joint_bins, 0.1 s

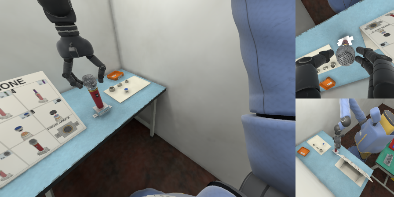R joints 137 6 -102 105 -71 43 89, 575 171 965, 0 0 -100, -21 98 0, 65, tips 0 -44 176, 15 43 178, -15 43 178. Torso joints 370. Base. Camera 138 -17 1196, 75 -14 -65, -18 -98 0

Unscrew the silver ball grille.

124 128 133 128 122 125 164 109 128 128 128 128 128 128 128 128 128 128 128 128 128
